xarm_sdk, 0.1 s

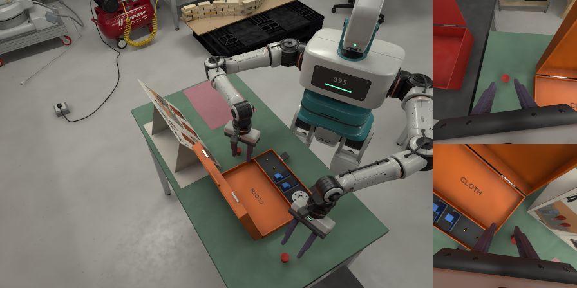R 450 -236 66, 0 0 -100, 3 -100 0, 52. L 695 93 68, 44 -11 -89, -23 -97 1, 52. Base. Camera 1128 135 1087, -51 -37 -77, -53 84 -5
right.set_servo_cartesian([450.0, -236.4, 66.4, -179.9, 0.0, 1.5])
right.set_gripper_position(348)
left.set_servo_cartesian([695.3, 93.0, 68.0, 179.7, -26.8, -13.3])
left.set_gripper_position(345)
base.move(0.0, 0.0, 0.0)

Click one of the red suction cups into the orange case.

right.set_servo_cartesian([450.0, -236.2, 66.7, -179.8, 0.0, 1.5])
left.set_servo_cartesian([701.0, 90.8, 60.0, 179.6, -26.9, -13.3])
